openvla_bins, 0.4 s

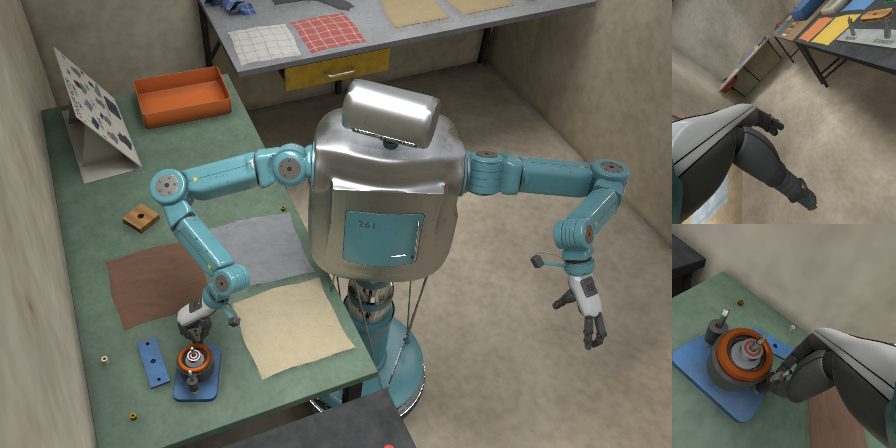R -355 285 1659, -3 68 73, -99 7 -11, 4, tips 15 34 124, 16 59 126, 6 45 64. L 544 230 1490, -3 68 73, -44 -67 60, 96, tips 15 12 123, 21 -106 124, 4 -106 125. Base. Camera 1512, 3 -68 -73

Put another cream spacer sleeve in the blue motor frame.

128 129 129 128 128 128 7 128 123 130 127 134 130 128 127 129 128 128 128 128 128 128 255 128 128 128 128 128 128 128 128 128 128 128 128
